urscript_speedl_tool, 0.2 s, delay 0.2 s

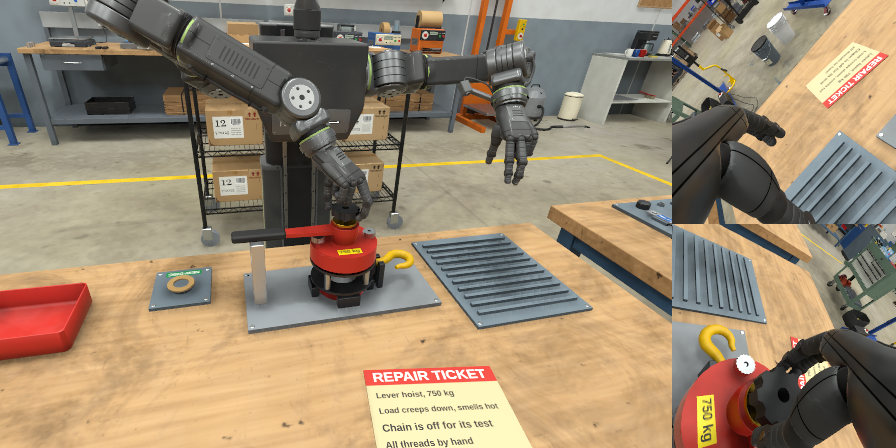R 30 321 634, -1 100 0, 88 1 -48, 52, tips 13 8 105, 21 71 105, 5 72 106, -8 34 48, -18 35 43. L 325 255 702, 0 100 0, -7 0 100, 81, tips 13 11 103, 20 -89 104, 5 -90 105, -9 -33 56, -18 -33 50. Base. Camera 508, 2 49 87, 100 -4 0

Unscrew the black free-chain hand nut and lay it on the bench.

speedl(in_tool([0.000, 0.000, 0.000, 0.00, -0.01, 1.73]), a=5) # right
rq_move(61) # right
set_thumb([0.000, 0.000, 0.000]) # right
set_index([0.001, -0.006, 0.000]) # right
set_middle([0.000, 0.000, 0.000]) # right
set_ring([0.000, -0.001, 0.008]) # right
set_little([0.000, -0.001, 0.006]) # right
speedl(in_tool([0.000, 0.000, 0.000, 0.00, 0.00, 0.00]), a=5) # left
rq_move(0) # left
set_thumb([0.000, 0.000, 0.000]) # left
set_index([0.000, 0.000, 0.000]) # left
set_middle([0.000, 0.000, 0.000]) # left
set_ring([0.000, 0.000, 0.000]) # left
set_little([0.000, 0.000, 0.000]) # left
set_base([0.000, 0.000, 0.00])
